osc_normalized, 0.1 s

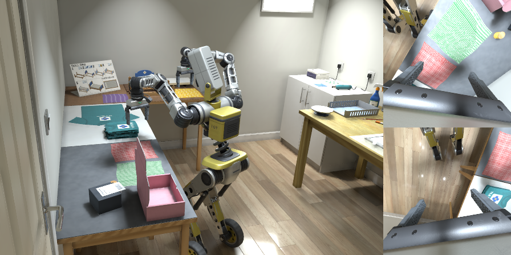R 338 -52 359, 0 0 -100, 0 100 0, 110. L 180 443 268, 0 0 -100, 0 100 0, 110. Base. Camera -1279 1482 955, 66 -65 -38, -69 -72 4

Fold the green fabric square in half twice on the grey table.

[0.000, 0.000, 0.000, 0.000, 0.000, 0.000, -1.00, 0.000, 0.000, 0.000, 0.000, 0.000, 0.000, -1.00, 0.035, 0.000, 0.010]
